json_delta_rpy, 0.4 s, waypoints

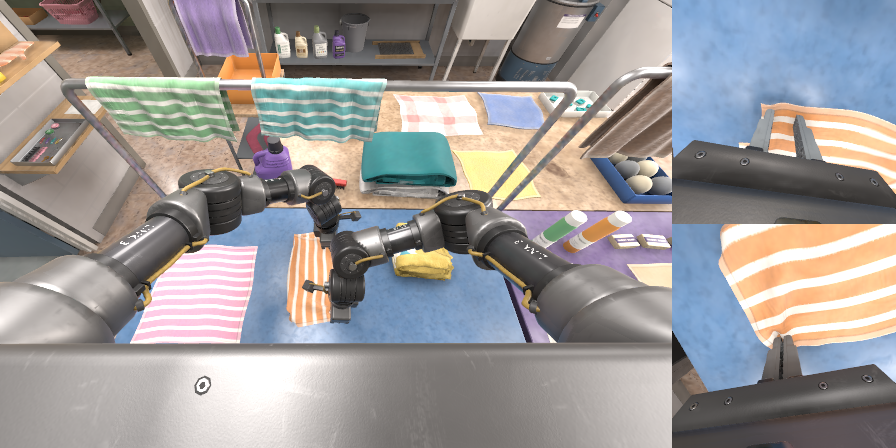R 299 -1 874, 0 10 -99, 100 -1 0, 2. L 508 10 875, 0 -10 -99, -100 1 0, 28. Base. Head 0 58. Camera 118 0 1625, 53 0 -85, 0 -100 0

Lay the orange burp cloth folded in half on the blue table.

{"right": {"position": {"x": 0.8, "y": -0.5, "z": -2.1}, "rotation": {"roll": -0.1, "pitch": -0.1, "yaw": -0.1}, "grip": 0.03}, "left": {"position": {"x": 0.6, "y": -0.4, "z": -3.1}, "rotation": {"roll": -0.1, "pitch": 0.1, "yaw": 0.0}}, "head": {"pan": 0.1, "tilt": 0.0}}
